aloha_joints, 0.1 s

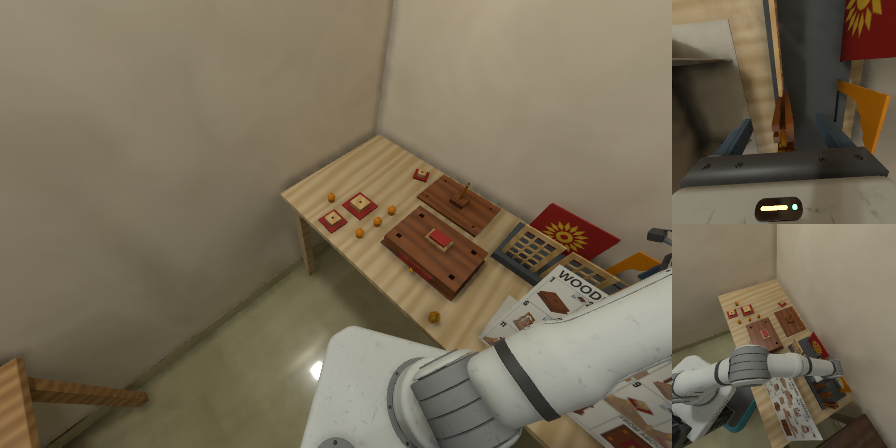R joints 53 47 82 0 51 69, 443 -500 191, 1 0 -100, 84 -54 0, 92. Torso joints 537. Base. Camera -5 169 819, 57 15 -81, 26 -97 0
[0.921, 0.812, 1.431, 0.008, 0.897, 1.213, 0.84, 0.537, 0.000, 0.000, 0.000]

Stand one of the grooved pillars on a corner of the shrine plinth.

[0.920, 0.815, 1.431, 0.008, 0.893, 1.213, 0.83, 0.537, 0.000, 0.000, 0.000]
